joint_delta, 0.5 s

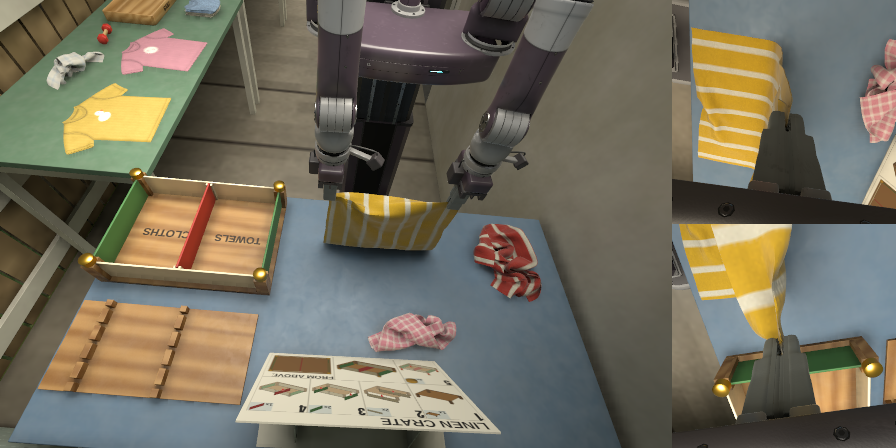R joints -4 40 20 105 1 16 93, 419 -163 1084, -1 0 -100, 100 0 -1, 3. L joints -10 38 24 102 1 16 -82, 417 127 1086, -1 0 -100, 100 0 -1, 2. Torso joints 967. Base. Camera 877 -158 1644, -56 2 -83, -6 100 6

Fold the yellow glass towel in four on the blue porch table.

R505605479383498530497503 L509610477382498528493498 B500500500
